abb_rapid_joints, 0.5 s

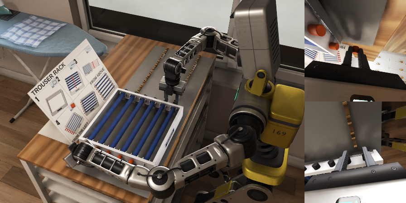R joints 89 29 -89 107 90 -91 -12, 399 -70 57, 0 0 -100, -100 1 0, 42. L joints 74 50 -71 57 97 -52 -18, 659 360 51, 58 -32 -75, 34 93 -14, 17. Torso joints 382. Base. Camera 67 906 1063, 29 -65 -70, -92 -39 -2
T_ROB_R: MoveAbsJ [89.2,28.6,-89.1,106.7,89.6,-90.7,-11.5], vmax, fine, tool0;
T_ROB_R: g_MoveTo 41.6;
T_ROB_L: MoveAbsJ [73.7,49.7,-71.2,57.1,97.2,-52.0,-17.9], vmax, fine, tool0;
T_ROB_L: g_MoveTo 17.0;
Set_torso [382.0];
Set_base [0.0,0.0,0.0];

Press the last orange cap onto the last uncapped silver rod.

T_ROB_R: MoveAbsJ [89.2,28.5,-89.0,106.7,89.6,-90.5,-11.5], vmax, fine, tool0;
T_ROB_L: MoveAbsJ [70.1,65.9,-71.2,77.1,108.3,-56.3,10.6], vmax, fine, tool0;
T_ROB_L: g_MoveTo 0.0;
